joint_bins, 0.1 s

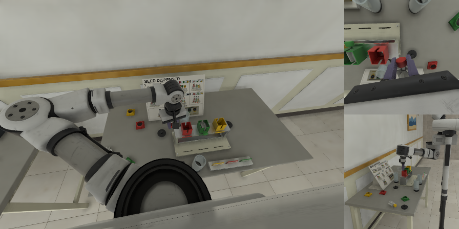R joints -59 102 88 139 81 82 -91, 554 -60 215, 1 0 -100, -20 98 0, 25. Torso joints 676. Base. Head -8 52. Camera 244 -11 710, 61 -9 -79, -15 -99 0

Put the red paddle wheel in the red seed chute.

142 128 129 129 129 127 122 40 129 128 128 128 128 128
